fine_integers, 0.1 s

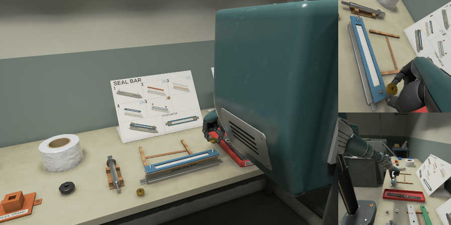R 472 -86 102, 0 1 -100, 70 72 0, 10, tips 15 30 124, 15 64 125, 7 45 62, -10 43 56, -22 42 51. Camera -214 289 526, 89 -27 -37, -31 -95 -5
47215,-8556,10232,-11810,-29051,-115,992,1539,2972,12422,1502,6433,12519,675,4494,6249,-983,4314,5559,-2178,4180,5069

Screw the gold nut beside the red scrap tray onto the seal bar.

46717,-8171,9490,-11776,-29034,-132,0,1704,4547,11957,1732,4824,12024,673,4503,6252,-995,4341,5541,-2109,4098,5124
